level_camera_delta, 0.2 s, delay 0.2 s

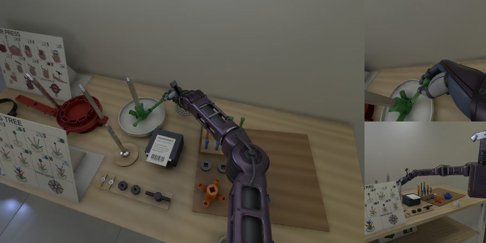R -101 610 537, -84 53 16, 36 30 89, 4, tips 12 28 105, 19 43 104, 6 46 105, -9 36 47, -18 35 43. Base. Camera 747, -4 83 56, 100 5 0

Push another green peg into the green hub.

R507493500500500500496t498509497i500499500m499493497r500500500l500500500 B500500500
